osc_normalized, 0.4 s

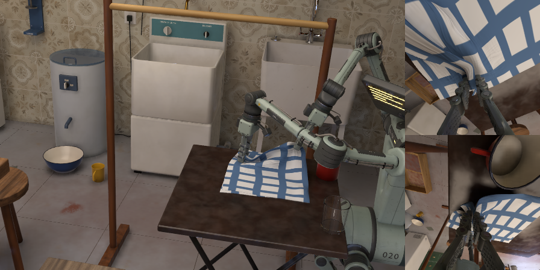R 476 130 872, 37 0 -93, 0 100 0, 4. L 672 141 801, 9 -5 -99, 37 93 -2, 14. Camera 584 1843 1664, 13 -90 -42, -98 -17 6

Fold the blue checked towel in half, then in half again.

[0.000, -0.001, 0.000, 0.000, 0.000, 0.000, 0.91, 0.001, 0.000, 0.020, 0.024, -0.008, 0.000, 0.87]
